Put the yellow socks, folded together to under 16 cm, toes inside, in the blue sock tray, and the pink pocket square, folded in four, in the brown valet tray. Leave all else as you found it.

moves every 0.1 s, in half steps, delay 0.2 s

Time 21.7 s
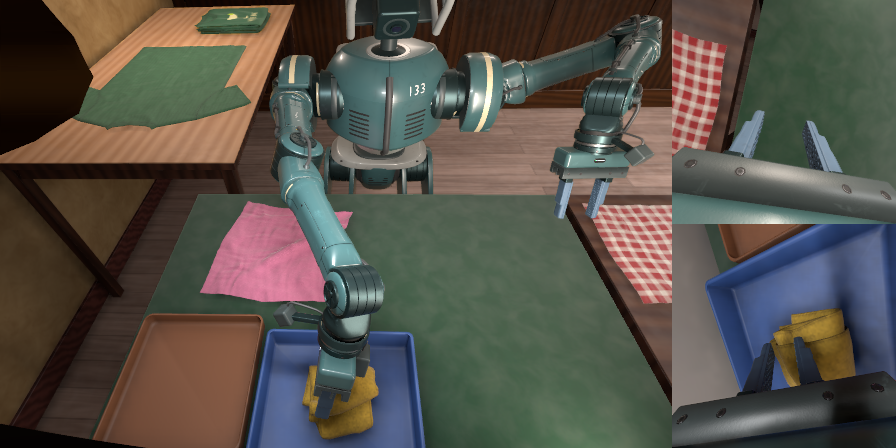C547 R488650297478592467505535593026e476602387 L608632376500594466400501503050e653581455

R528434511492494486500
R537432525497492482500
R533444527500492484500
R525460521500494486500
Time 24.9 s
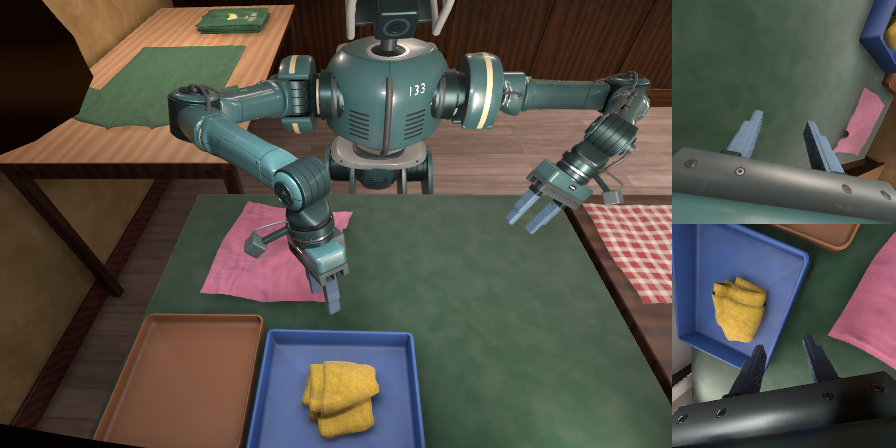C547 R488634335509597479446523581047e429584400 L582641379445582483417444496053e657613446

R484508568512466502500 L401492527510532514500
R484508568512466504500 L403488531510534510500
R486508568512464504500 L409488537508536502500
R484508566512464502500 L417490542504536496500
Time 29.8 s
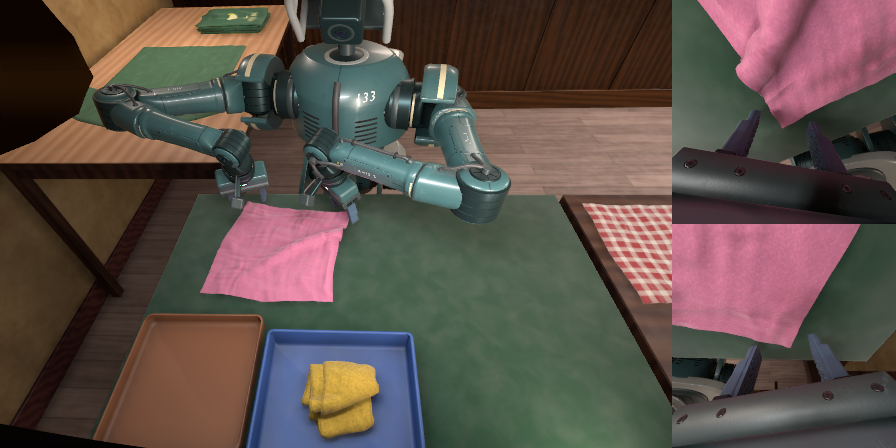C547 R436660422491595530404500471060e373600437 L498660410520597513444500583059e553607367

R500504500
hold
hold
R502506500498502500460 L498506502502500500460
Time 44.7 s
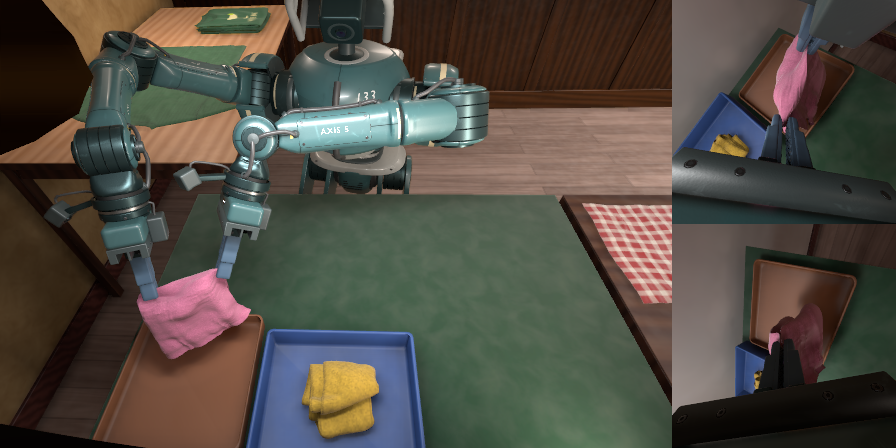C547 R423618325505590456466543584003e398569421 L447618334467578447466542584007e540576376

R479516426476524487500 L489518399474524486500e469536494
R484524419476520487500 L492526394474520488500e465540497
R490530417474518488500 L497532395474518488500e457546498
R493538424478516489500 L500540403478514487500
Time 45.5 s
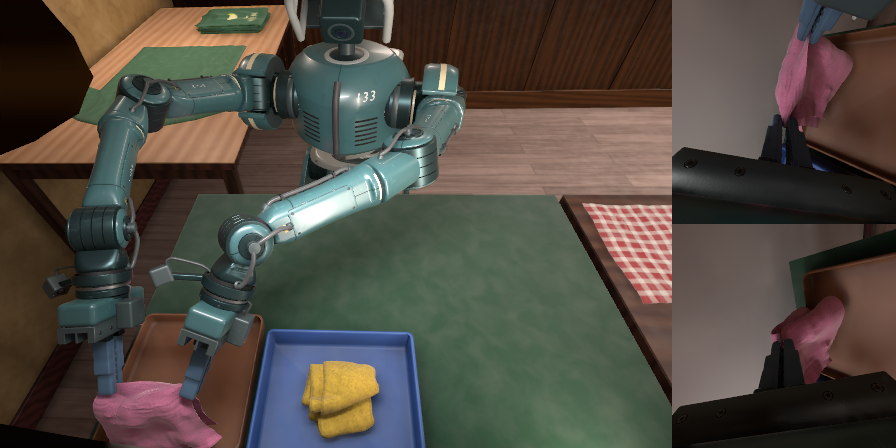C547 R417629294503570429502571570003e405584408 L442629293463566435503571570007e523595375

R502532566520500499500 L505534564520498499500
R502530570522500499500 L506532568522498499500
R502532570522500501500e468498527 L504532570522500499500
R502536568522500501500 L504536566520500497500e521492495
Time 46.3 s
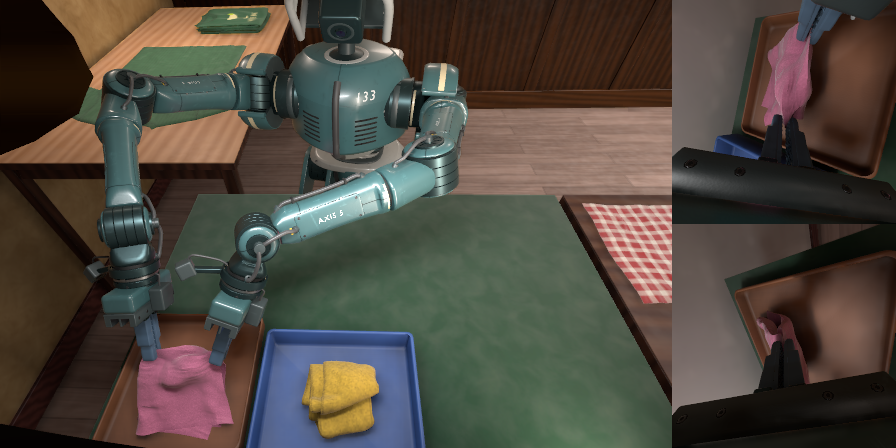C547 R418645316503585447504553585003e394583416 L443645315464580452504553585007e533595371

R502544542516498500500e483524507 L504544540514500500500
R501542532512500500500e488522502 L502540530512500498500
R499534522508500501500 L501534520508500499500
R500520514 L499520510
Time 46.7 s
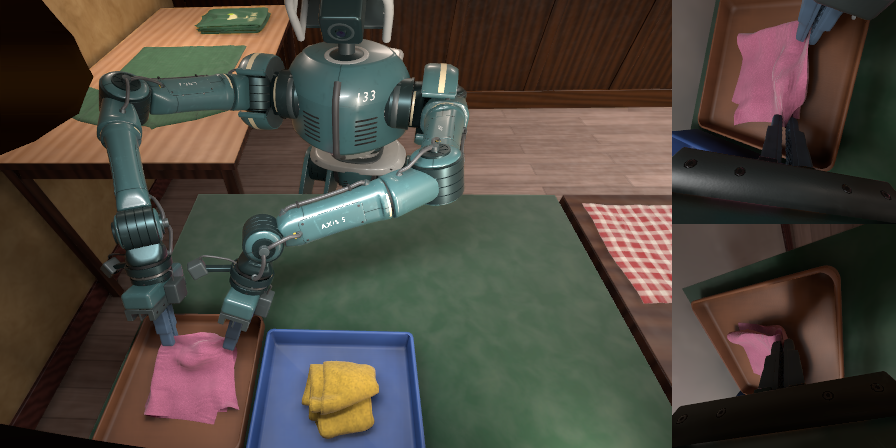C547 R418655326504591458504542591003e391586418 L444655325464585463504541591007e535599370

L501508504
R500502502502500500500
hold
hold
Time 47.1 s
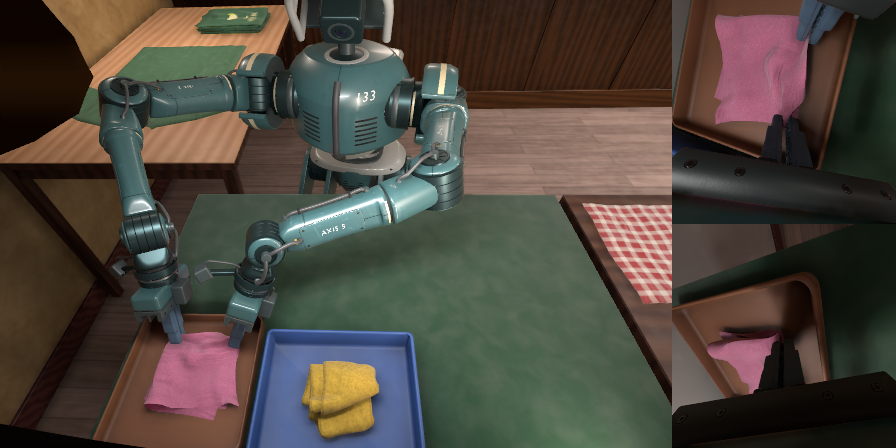C547 R418659329504592461504539592003e389588418 L444660328464587466504538592007e535601369

R500500502502500500508 L502498502500500500505
R499494504502500500519 L501494504500500500515
R501478508 L499478508
R502458512500500500509 L500458512500500500504e505470503
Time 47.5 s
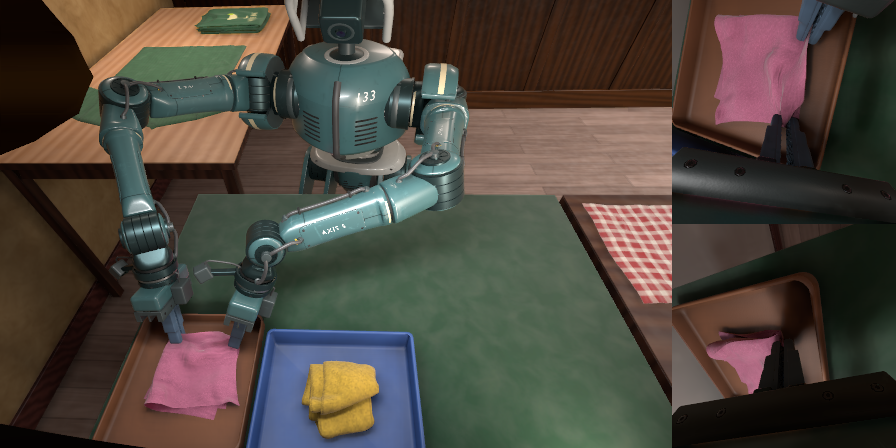C547 R418659330504592462504538592006e390588418 L444660328464587466504538592012e535601369

R503442518 L501442518502500500500e507462505
R502432524 L502432526e507460505
R504426542504500499500 L501424544504500499500e509458507
R505422560506500499505 L503422560506500499505e514452510
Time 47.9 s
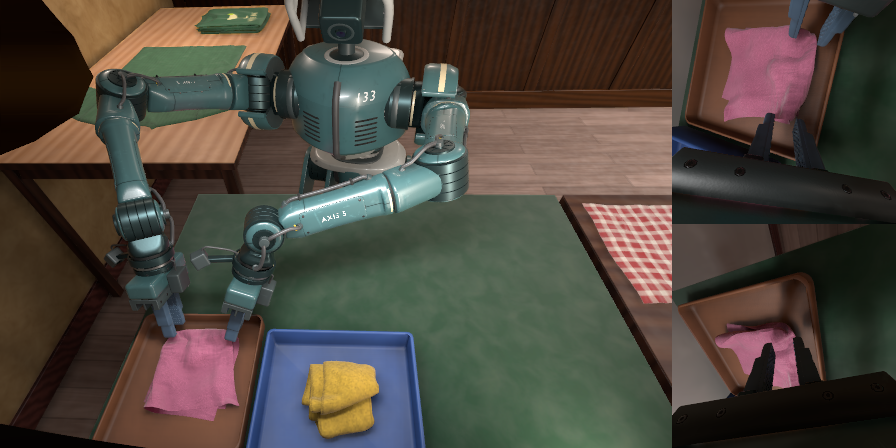C547 R418651332504593462505538593024e388584421 L444652331464587466504538593025e536595370

R504422568508500499500 L502424568508500499500e512450512
R504428566508500499500 L502428566508500501500
R503444550506500499500 L502444552
R503462534504500501500 L503462534504500499500
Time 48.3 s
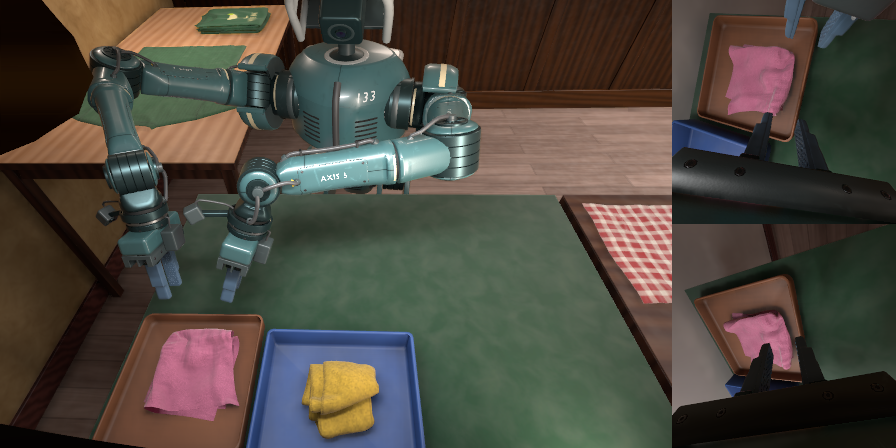C547 R419635344504594465505535594029e385577431 L445635342465588469504534594030e539585372

R501482518504500501500 L500480516
R499494506502500500500
hold
L500502500
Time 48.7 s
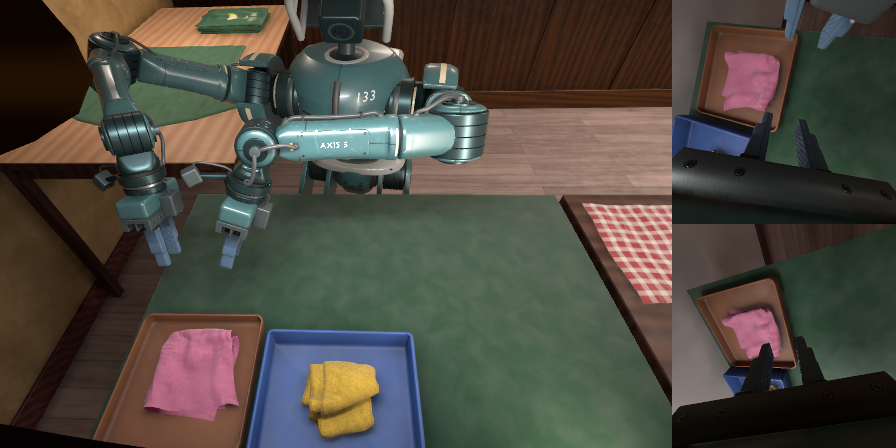C547 R420626352504595468504532595029e383573436 L446626350464589472504532595030e540580373

L500504498500502500497
L498514486504500499500
L494526471508500499495
L491542453514500496500
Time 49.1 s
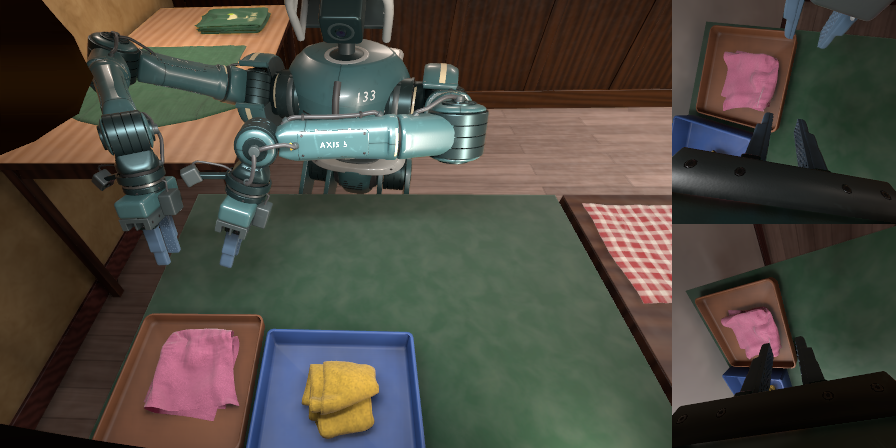C547 R419626352504595468505531595029e383573437 L445627350464589472505531595027e540581373

L489556439518500495494
L488564433520500497500
L488564433520500497500
L490566447514500498500
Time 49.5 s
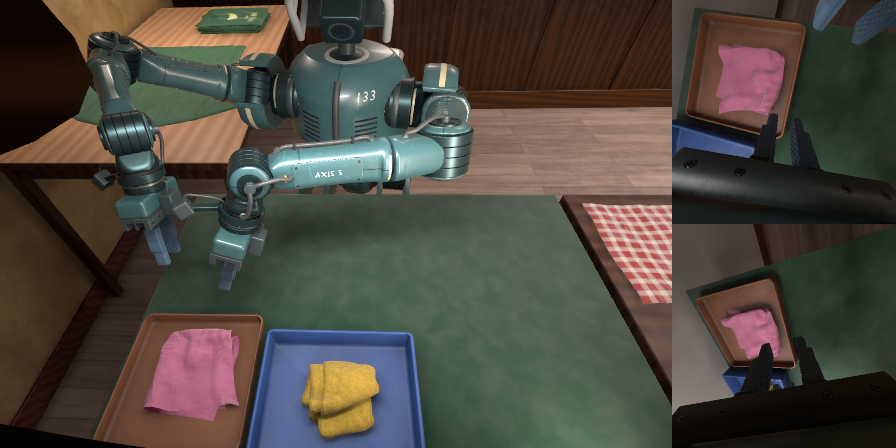C547 R419626352504595468505531595029e383573437 L444635341467592481505522597016e534589372

L495566464508500499500
L497556478e477528505
L498548488
L499538496
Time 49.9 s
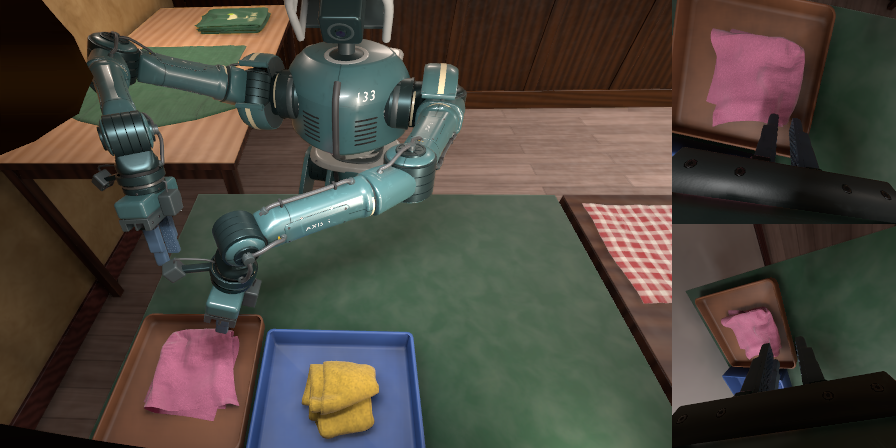C547 R419626352504595468505531595029e383573437 L442649330468595492506510599016e523601374

L502532498
L502526498
L500524500
L500514500
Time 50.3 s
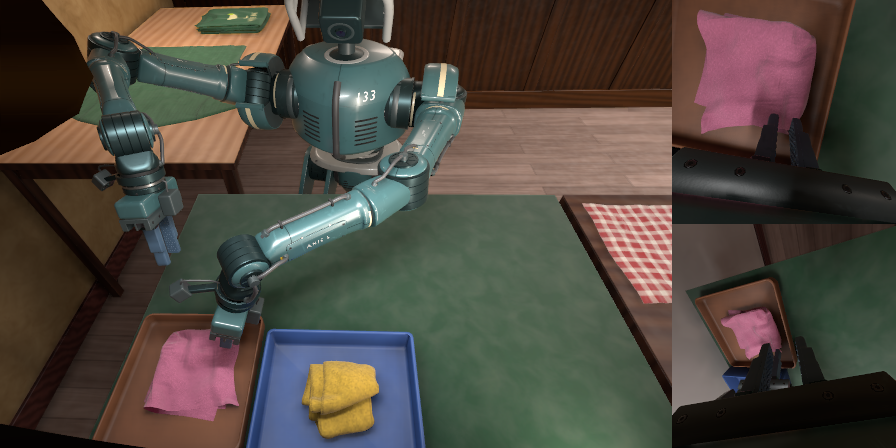C547 R419626352504595468505531595029e383573437 L441658329468594492506510599016e522605374

L500506500500498498497
hold
L500500500500500500500
hold
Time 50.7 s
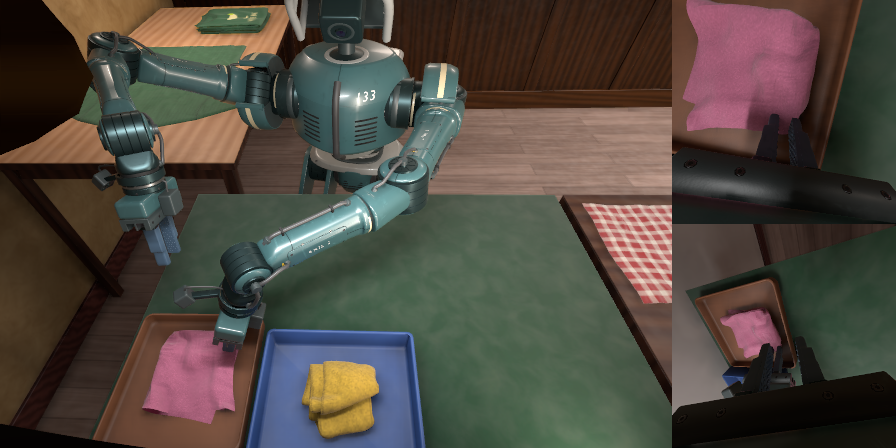C547 R419626352504595468505531595029e383573437 L441661329469595492505510599013e522607374

hold
hold
hold
L500482502
L501464504
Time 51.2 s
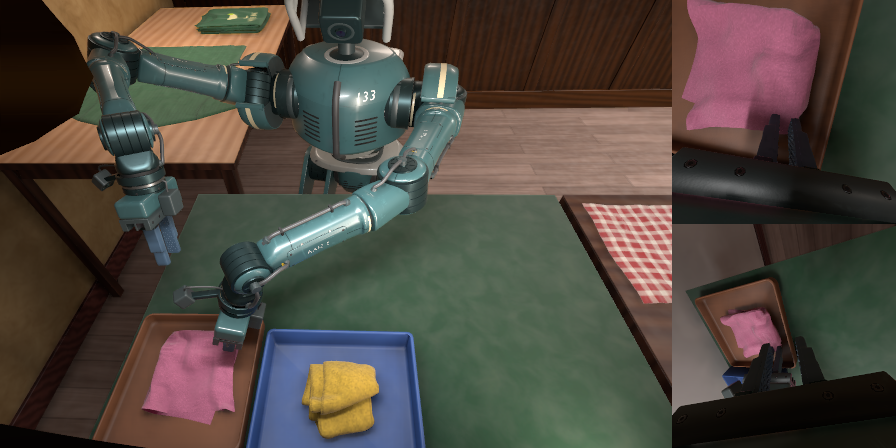C547 R419626352504595468505531595029e383573437 L441661329469595492505510599013e522607374

L501444506
L499434510498500500505
L504428524494500501500e530450496
L506430540490500501506e546444493
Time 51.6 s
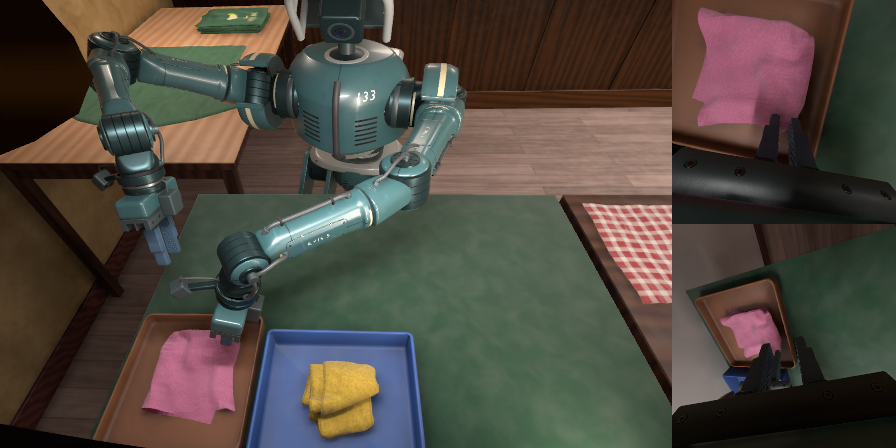C547 R419626352504595468505531595029e383573437 L442654329469595492505511599013e523603373

L510432553486500504500e555442492
L511436561484500504505
L513440561482500503500
R500502500 L510448557484500502500
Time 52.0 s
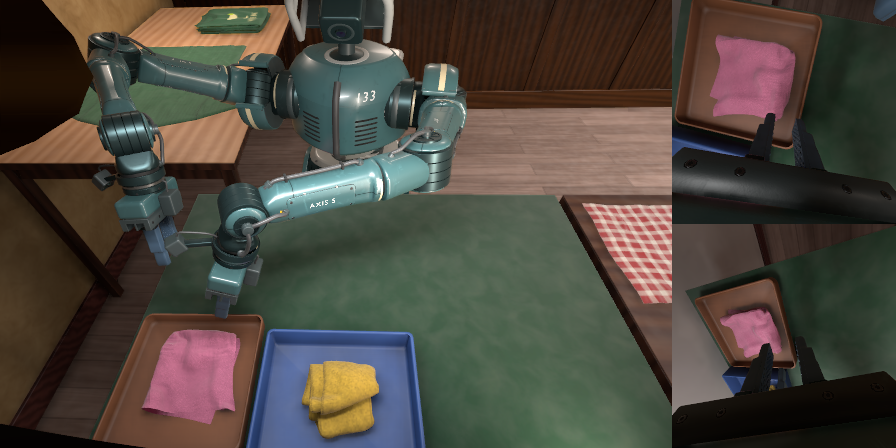C547 R419626352504595469505531595029e383573437 L443639337467593485505518598023e531592372

L507460546488500502500
L504472530492500501500
L502486516
hold
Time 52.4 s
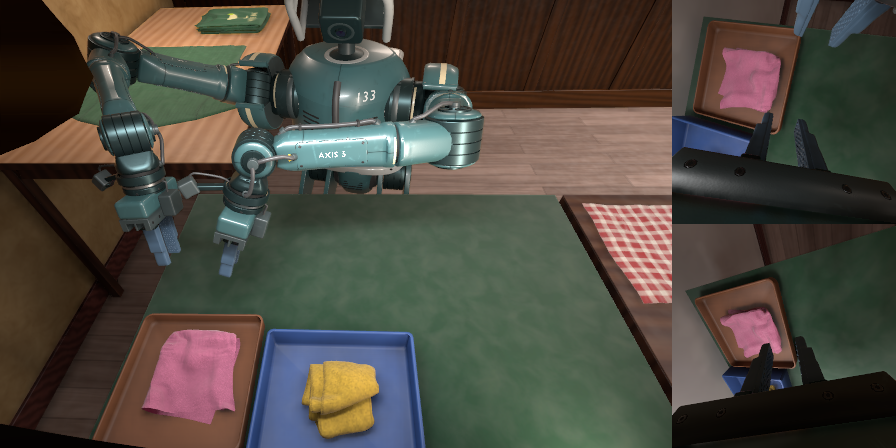C547 R419626352504595468505531595029e383573437 L445628349465590473504530595028e539582373

hold
hold
hold
hold
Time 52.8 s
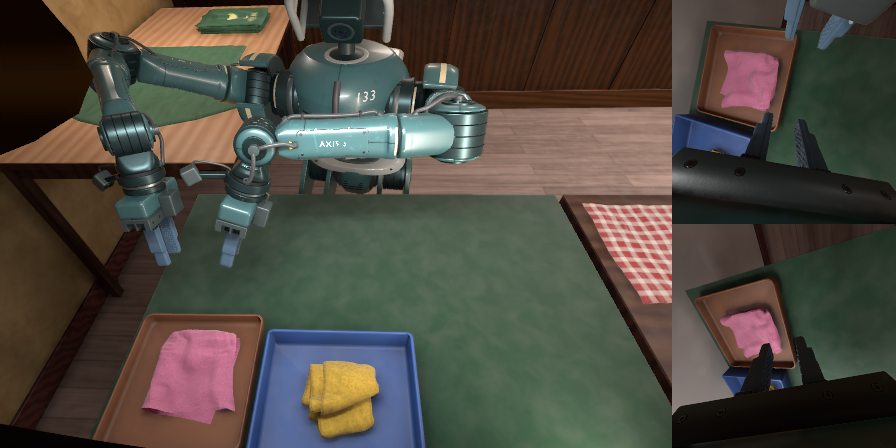C547 R419626352504595468505531595029e383573437 L445626350465589472504531595028e540580374

hold
hold
hold
hold
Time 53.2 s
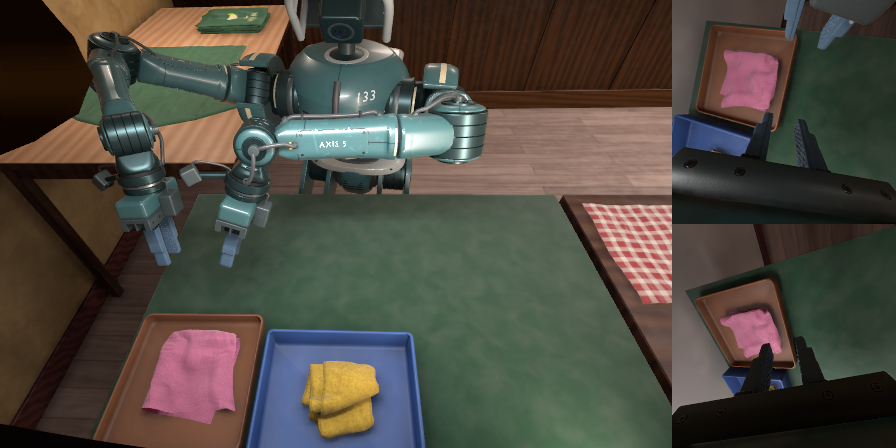C547 R419626352504595468505531595029e383573437 L445626351465589472504531595028e540580374

hold
hold
hold
hold
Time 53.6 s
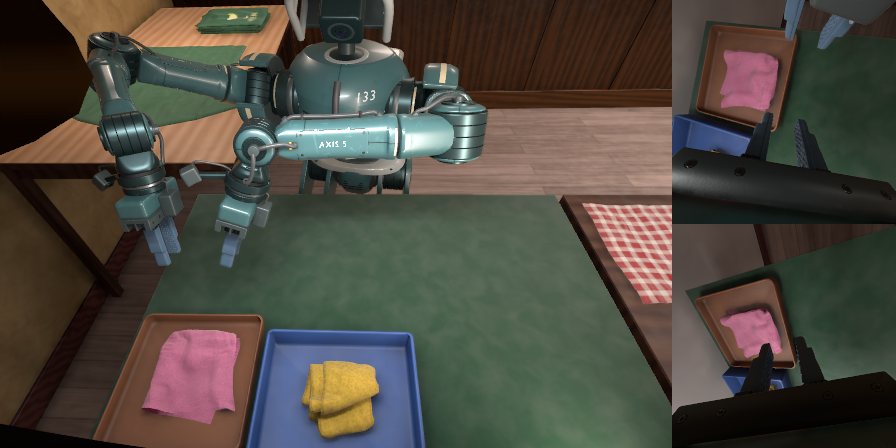C547 R419626352504595468505531595029e383573437 L445626351465589472504531595028e540580374

done
